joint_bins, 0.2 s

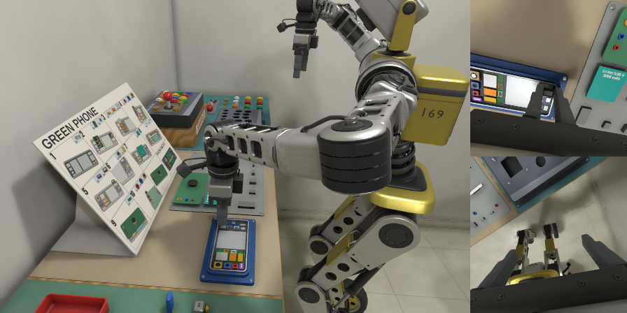R joints 125 50 -90 125 -56 98 -103, 299 -165 272, 0 0 -100, 0 -100 0, 110. L joints 109 83 -123 117 85 -76 51, 347 380 36, 1 0 -100, 30 -95 0, 19. Torso joints 411. Base. Camera 118 894 496, 32 -82 -47, -93 -37 2

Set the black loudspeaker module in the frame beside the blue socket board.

128 128 128 128 128 128 128 255 126 128 127 127 127 131 128 23 128 128 128 128
